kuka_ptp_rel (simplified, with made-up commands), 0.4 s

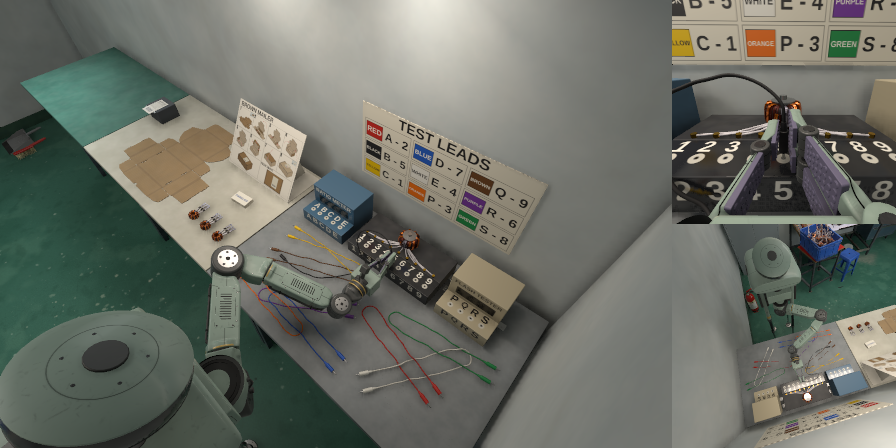R joints -58 100 107 125 10 -67 68, 861 -13 96, 100 0 -1, 0 -100 0, 10. Torso joints 599. Base. Camera 262 -396 1122, 44 46 -77, 69 -73 -4

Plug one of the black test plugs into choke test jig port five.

PTP_REL {A1 0.34, A2 -1.20, A3 1.18, A4 -0.36, A5 1.57, A6 -0.36, A7 -0.27}
GRIP(0.2)
